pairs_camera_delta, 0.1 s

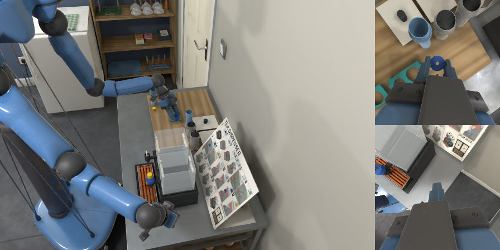R -55 335 1078, 29 26 92, 84 40 -37, 0. L -68 -52 1611, 40 81 43, -52 59 -62, 34. Base. Camera 1194, 3 -72 -70

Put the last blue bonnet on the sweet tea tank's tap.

R: position x=+0 y=+0 z=+0 grip=+1 | L: position x=-29 y=+14 z=-41 rotation rx=+0.2 ry=-6.1 rz=-5.9 grip=-5 | base forward=+0 left=+0 turn_left=+0.0
